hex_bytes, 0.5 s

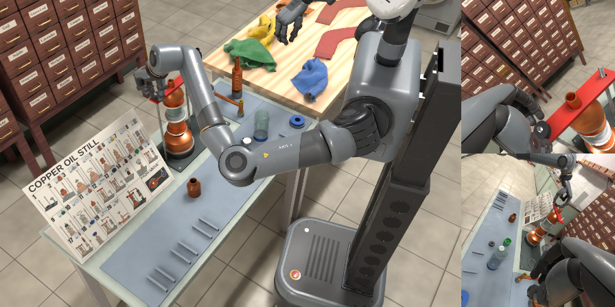R 200 837 1292, 0 100 0, -87 0 -49, 9, tips 17 34 123, 25 60 124, 6 59 125, -13 40 67. L -238 854 1019, 0 100 0, 72 0 -69, 33, tips 18 -22 124, 26 -71 125, 6 -71 125, -13 -40 65. Base. Camera 1956, 0 74 67, 100 0 0

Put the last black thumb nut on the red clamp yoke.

800800800800800800E7A800800800800800800800800800800800800808801716800800800A938008008008008008008008008008027FC80C800800800
